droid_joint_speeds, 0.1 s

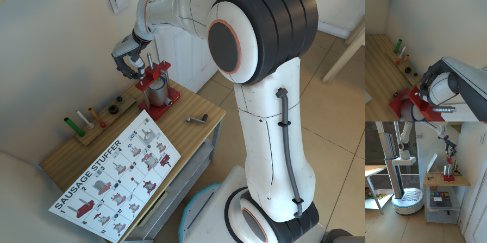R joints 21 25 94 24 41 -75, 705 -156 1034, -1 -6 -100, 95 31 -3, 22, tips 22 45 176, 34 88 178, 8 90 178, -14 60 80, -31 60 72. Torso joints 571. Base. Camera 162 152 1614, 36 -37 -86, -77 -63 -5

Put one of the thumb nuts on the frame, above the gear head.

[0.16, 0.05, -0.03, 0.23, 0.50, -1.13, 0.94, 0.000, 0.000, 0.000, 0.000, 0.000, 0.000, 0.000, 0.000, 0.000, 0.000, 0.000, 0.000, 0.000, 0.000, 0.000, 0.000, 0.000, 0.000, 0.00]
